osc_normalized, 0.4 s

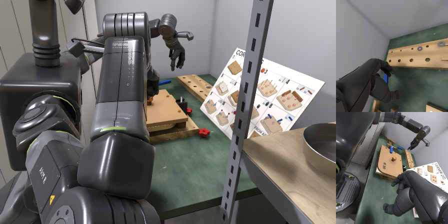R 242 -181 224, 0 0 -100, 34 94 0, 35, tips 15 12 124, 15 81 125, 6 43 75, -10 40 67, -21 39 59. L 534 367 143, -11 3 -99, -73 -68 7, 46, tips 15 -16 124, 23 -78 126, 6 -78 125, -10 -40 67, -21 -39 60. Base. Camera 162 -696 492, 26 84 -47, 96 -29 1

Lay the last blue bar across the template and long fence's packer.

[0.000, 0.000, 0.000, 0.000, 0.000, 0.000, 0.28, 0.000, 0.000, 0.000, 0.000, 0.000, 0.000, 0.000, 0.000, 0.000, 0.000, 0.000, 0.000, 0.000, 0.000, 0.000, -0.008, 0.255, -0.105, 0.025, 0.034, 0.462, 0.04, 0.000, 0.000, 0.000, 0.000, 0.000, 0.000, 0.000, 0.000, 0.000, 0.000, 0.000, 0.000, 0.000, 0.000, 0.000, 0.000, 0.000, 0.000]
